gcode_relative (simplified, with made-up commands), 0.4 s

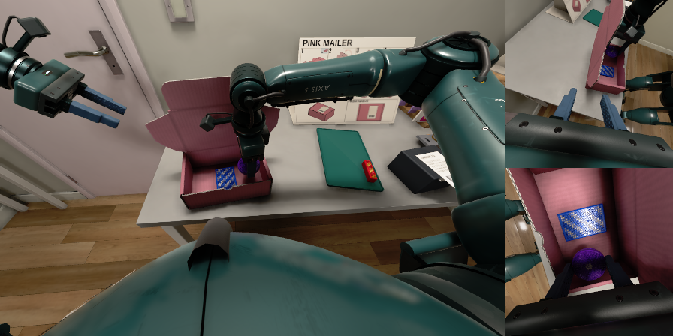R 409 -59 81, 9 0 -100, 100 4 9, 59. L 489 226 210, 2 -72 -70, -100 -3 0, 45. Base. Head -10 49. Camera 105 -14 418, 64 -12 -76, -18 -98 0

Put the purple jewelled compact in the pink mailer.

T1 G91 G1 X2.3 Y1.8 Z-48.9 A-0.1 B3.7 C-0.1 S53.6
